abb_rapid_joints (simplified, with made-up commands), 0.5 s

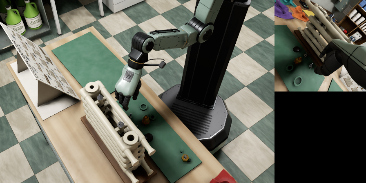R joints 30 9 105 12 -78 -19, 576 -220 125, 1 0 -100, 98 -17 1, 28, tips 19 24 149, 20 88 150, 8 52 90, -14 49 80. Torso joints 792. Base. Camera 1227 77 1126, -56 -23 -79, -38 93 0
MoveAbsJ [30.3,9.0,104.8,12.4,-78.3,-19.0], v10, fine, tool0;
g_MoveTo 27.6;
Set_thumb [19.4,23.7,149.2];
Set_index [19.5,88.4,149.7];
Set_middle [8.1,52.5,89.7];
Set_ring [-13.5,48.6,80.3];
Set_torso [791.8];
Set_base [0.0,0.0,0.0];

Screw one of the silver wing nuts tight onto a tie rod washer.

MoveAbsJ [31.2,9.5,94.6,15.4,-70.3,-24.9], v150, fine, tool0;
g_MoveTo 27.8;
Set_thumb [19.5,23.6,148.7];
Set_index [19.4,88.3,149.7];
Set_middle [8.0,53.2,89.7];
Set_ring [-13.5,48.6,80.5];
